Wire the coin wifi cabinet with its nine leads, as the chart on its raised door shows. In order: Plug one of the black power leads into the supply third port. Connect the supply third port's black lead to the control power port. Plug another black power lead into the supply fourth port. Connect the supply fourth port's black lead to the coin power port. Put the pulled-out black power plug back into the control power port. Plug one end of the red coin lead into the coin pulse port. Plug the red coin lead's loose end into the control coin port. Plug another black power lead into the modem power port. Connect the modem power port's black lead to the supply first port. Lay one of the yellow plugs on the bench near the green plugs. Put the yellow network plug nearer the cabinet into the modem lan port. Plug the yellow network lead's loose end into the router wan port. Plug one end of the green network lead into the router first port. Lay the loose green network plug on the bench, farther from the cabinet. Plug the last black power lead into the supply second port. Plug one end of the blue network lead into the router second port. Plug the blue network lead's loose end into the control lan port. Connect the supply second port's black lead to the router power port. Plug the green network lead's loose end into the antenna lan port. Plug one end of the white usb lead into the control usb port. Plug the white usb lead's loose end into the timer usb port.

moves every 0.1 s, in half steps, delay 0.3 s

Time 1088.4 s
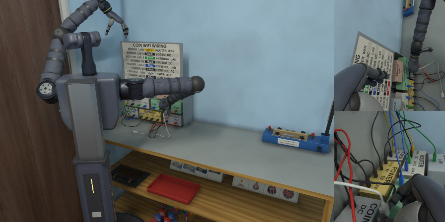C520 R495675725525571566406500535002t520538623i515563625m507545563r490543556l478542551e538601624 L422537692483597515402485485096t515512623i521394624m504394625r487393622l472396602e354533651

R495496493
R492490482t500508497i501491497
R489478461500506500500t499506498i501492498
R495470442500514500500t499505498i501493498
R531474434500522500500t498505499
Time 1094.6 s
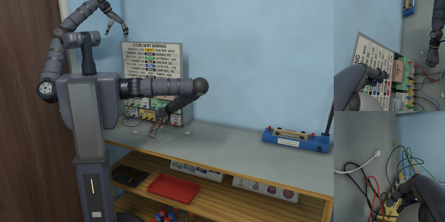C520 R486680692513571570402500518016t515525624i515569626m506543574r490541566l479539560e540598603 L422537692483597515402485485096t515512623i521394624m504394625r487393622l472396602e353533652

R453502515500466500500
R449504516498462499500
R449504516498460499500e493540536
R449502516500460500500e491550535
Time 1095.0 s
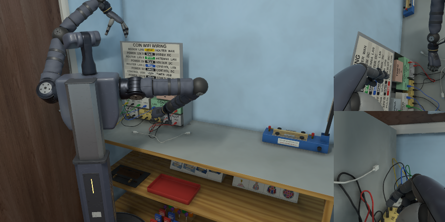C520 R477681694498570571400500497016t515525624i515569626m506543574r490541566l479539560e540601609 L422537692483597515402485485096t515512623i521394624m504394625r487393622l472396602e353533652

R450504515499462502500e490552536
R449504516500462500500e485546548
R446502519502460501500e481546552
R446504519500460500500
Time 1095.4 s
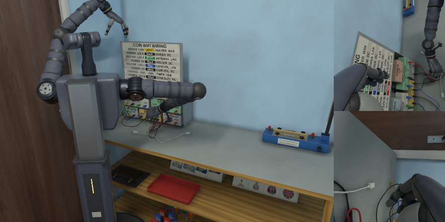C520 R465682697477571567405500468016t515525624i515569626m506543574r490541566l479539560e538611617 L422537692483597515402485485096t515512623i521394624m504394625r487393622l472396602e354534651

R447506518500460500500
R449510519500462500500
R449512519500462500500
R453520517500462500500
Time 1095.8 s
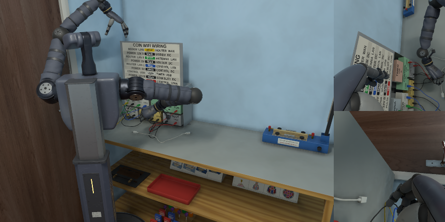C520 R453683701459571558419500441016t515525624i515569626m506543574r490541566l479539560e533620629 L422537692483597515402485485096t515512623i521394624m504394625r487393622l472396602e354533651

R461528517500464500500
R474530512500470500500
R486522507500480500500
R496512502500490500500
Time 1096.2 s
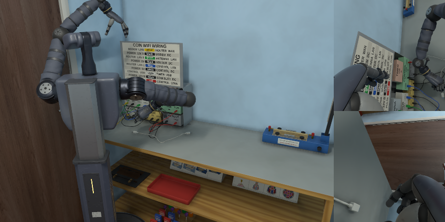C520 R442688705443570542441500420016t515525624i515569626m506543574r490541566l479539560e524629642 L422537692483597515402485485096t515512623i521394624m504394625r487393622l472396602e354533651

hold
R501502498
hold
hold
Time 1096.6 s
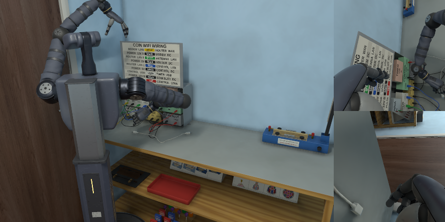C520 R441690705440570538447500416016t515525624i515569626m506543574r490541566l479539560e521632646 L422537692483597515402485485096t515512623i521394624m504394625r487393622l472396602e354533651

hold
R500506500
R500516500
R497534500501498498500
R496548502
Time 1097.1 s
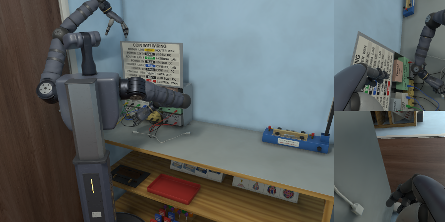C520 R441691705440570538446500416016t515525624i515569626m506543574r490541566l479539560e521632646 L422537692483597515402485485096t515512623i521394624m504394625r487393622l472396602e354533651

R496552502498498499500
R496548502
R496536502
R497524500
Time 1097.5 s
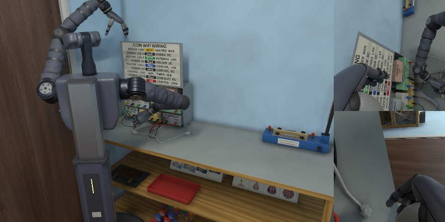C520 R441699705440571538447500415016t515525624i515569626m506543574r490541566l479539560e518636647 L422537692483597515402485485096t515512623i521394624m504394625r487393622l472396602e354533651

R500512500
R499506502
R499502502
hold
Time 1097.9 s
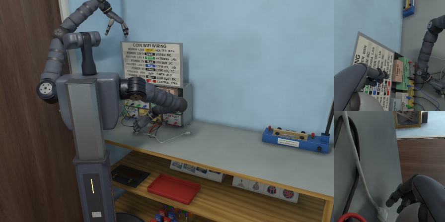C520 R440706705440571537448500415016t515525624i515569626m506543574r490541566l479539560e515639648 L422537692483597515402485485096t515512623i521394624m504394625r487393622l472396602e354533651

hold
Rt500505500i500495500
R500500500
Rt500505500i500494500
Rt500505500i500494500
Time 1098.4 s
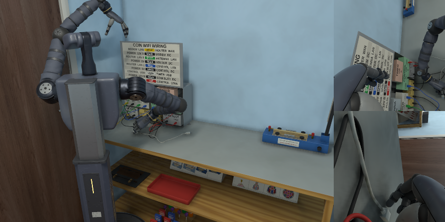C520 R440706706440571537447500415016t515525624i515569626m506543574r490541566l479539560e515639648 L422537692483597515402485485096t515512623i521394624m504394625r487393622l472396602e354533651

Rt500504500i500494500
R498500499t500504500i500494500
Rt501504499i501494499
Rt502515495i503485494m500500498r500500498l500501498
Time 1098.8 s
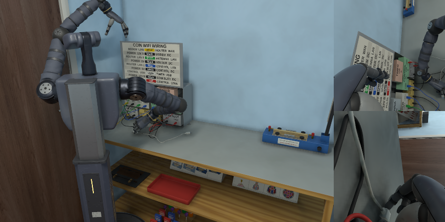C520 R440706706440571537447500415006t515532625i515561626m506543574r490541566l479539560e515639648 L422537692483597515402485485096t515512623i521394624m504394625r487393622l472396602e354533651

Rt503525490i505476489m500500497r500500497l501500497
Rt503528488i505473487m500500497l501501497
Rt503528488m500500497r500500497l501501497
R500500500i505473487m500500497r500500497
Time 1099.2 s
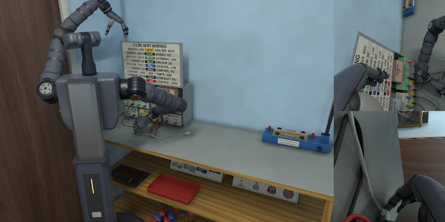C520 R440706705440571537447500415003t515533624i516559626m506543573r490541564l478539558e515639648 L422537692483597515402485485096t515512623i521394624m504394625r487393622l472396602e354533651

Rm500500497l500500498
Rm500500497r500500497l500500498
hold
Rm500500497r500501497l500501498
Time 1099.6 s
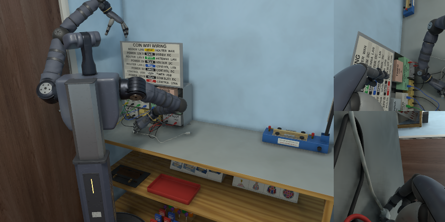C520 R440706705440571537447500415002t516534624i516559626m506544569r490541561l479540555e515639648 L422537692483597515402485485096t515512623i521394624m504394625r487393622l472396602e354533651

R501498498
R501490498t503526489m500500497l500501498
R500476500502502501500i504472487r499501499
R499456502503504503500
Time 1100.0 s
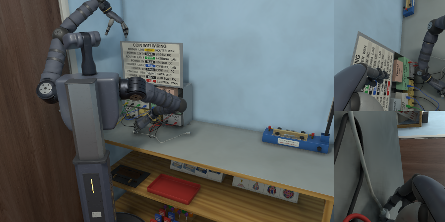C520 R440706705440571537447500415002t516534624i517559626m507544566r490541558l479541553e515639648 L422537692483597515402485485096t515512623i521394624m504394625r487393622l472396602e354533651

R503444500506512508500m500501499r499501499l500501499
R507442498508522515500
R523446491510526522500
R545448481512522526500
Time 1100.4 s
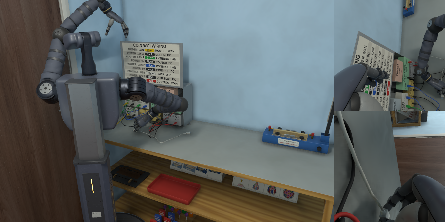C520 R440699706440569540445501416002t515534624i517559626m507544564r490542557l478541551e519636645 L422537692483597515402485485096t515512623i521394624m504394625r487393622l472396602e354533651

R561454476512520526500
R561458479513520525500
R557462483513522525500
R553468491513524522500
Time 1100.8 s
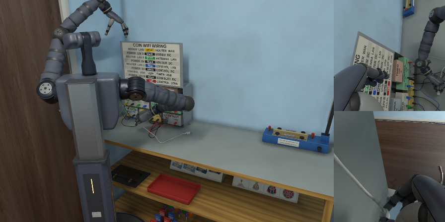C520 R447687703438556555432496427002t515534624i517559626m507545563r490542556l478542551e529631631 L422537692483597515402485485096t515512623i521394624m504394625r487393622l472396602e354533651

R546472495513526519500
R543476500511526518500
R538478502510528516500
R534480506510530516500
